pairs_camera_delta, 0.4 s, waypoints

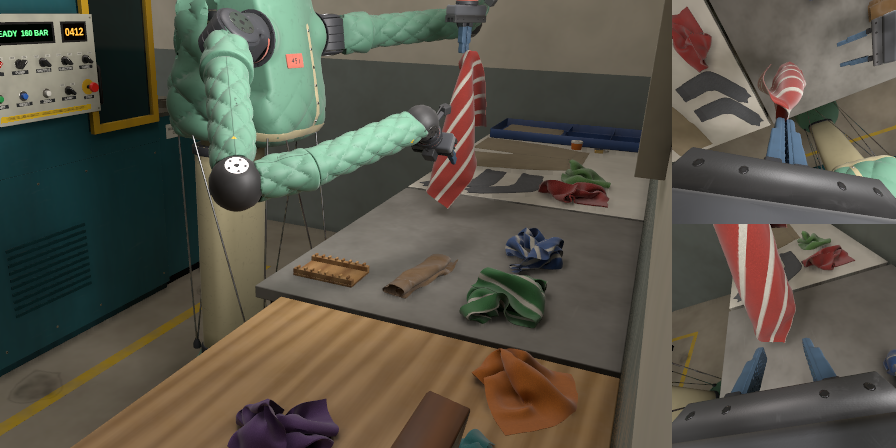R 293 -181 1755, 40 33 86, 86 18 -47, 51. L 370 -508 1859, -2 95 32, -89 13 -44, 2. Base. Camera 1393, 2 -95 -32

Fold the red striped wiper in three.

R: position x=+8 y=-8 z=-2 rotation rx=+0.0 ry=+0.1 rz=-0.1 | L: position x=+0 y=-5 z=-2 rotation rx=-0.3 ry=+12.7 rz=+3.9 grip=-1
